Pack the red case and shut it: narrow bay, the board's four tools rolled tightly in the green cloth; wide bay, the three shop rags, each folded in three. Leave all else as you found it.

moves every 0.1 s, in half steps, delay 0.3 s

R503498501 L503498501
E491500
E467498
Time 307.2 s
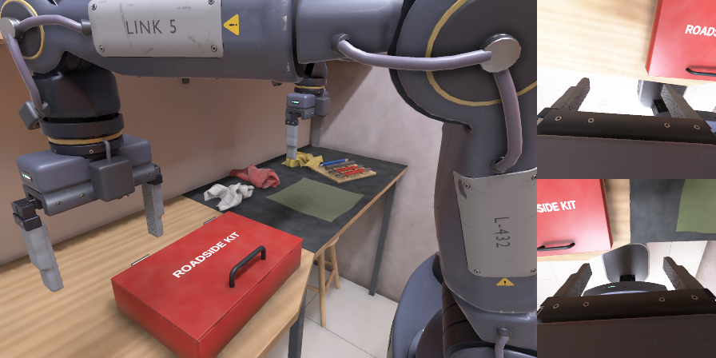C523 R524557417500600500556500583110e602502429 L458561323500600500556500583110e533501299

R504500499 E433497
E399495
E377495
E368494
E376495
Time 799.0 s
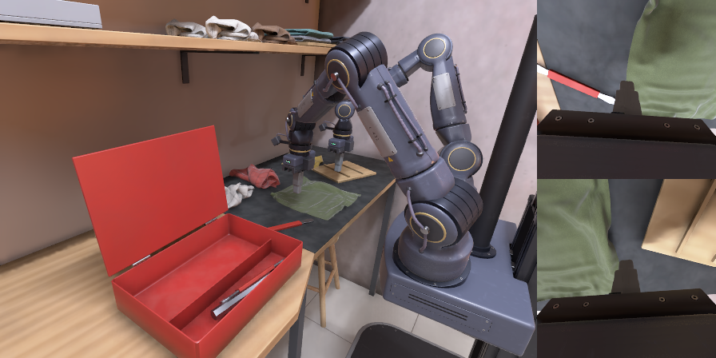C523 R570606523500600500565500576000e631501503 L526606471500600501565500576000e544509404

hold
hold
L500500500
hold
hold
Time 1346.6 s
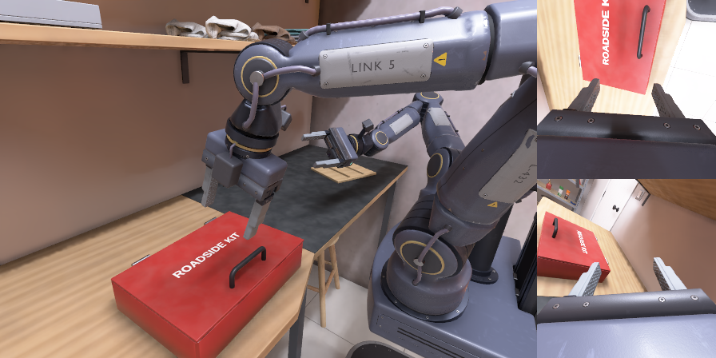C523 R531566450410500457467436569080e643544522 L487566354475595518579531446080e577501322

hold
hold
hold
hold
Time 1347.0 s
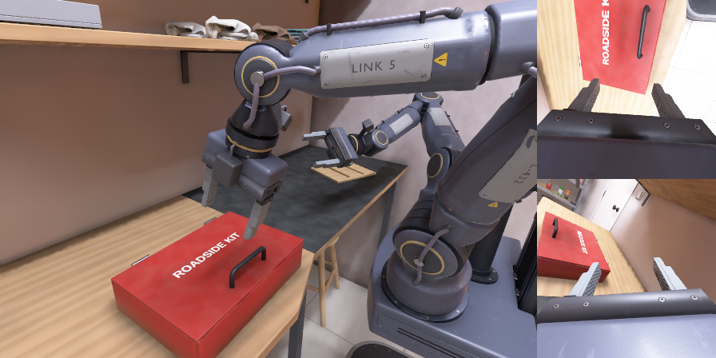C523 R531566450410500457467436569080e643544522 L487566354474595518579531447080e577501322

hold
hold
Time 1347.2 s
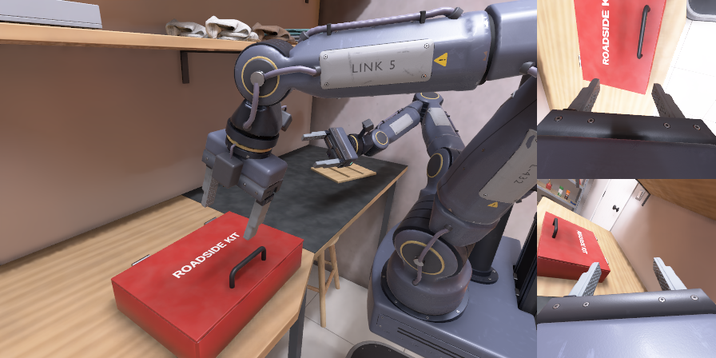C523 R531566450410500457467436569080e643544522 L487566354474595518579531447080e577501322

hold
hold
hold
hold
hold
L502498499
done
